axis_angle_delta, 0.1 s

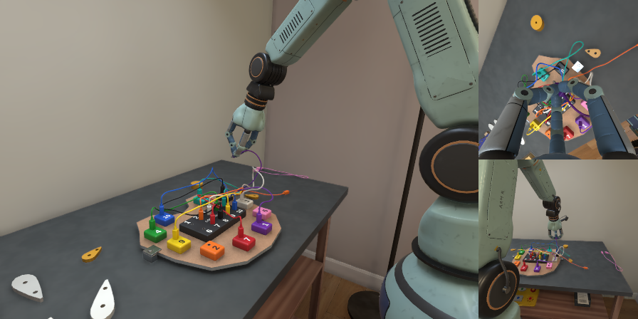R 482 -96 942, 37 -2 -93, -92 -15 -36, 2, tips 0 -6 143, 11 2 144, -10 2 144. Base. Camera 34 569 1143, 53 -80 -27, -83 -56 3

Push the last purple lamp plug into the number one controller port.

position: -0.3 2.7 0.3; rotation: -0.17 0.50 0.85 9.4; gripper: 2.5; thumb: 0.0 1.6 -1.0; index: -3.4 -1.1 -2.7; middle: 3.4 -1.1 -2.8
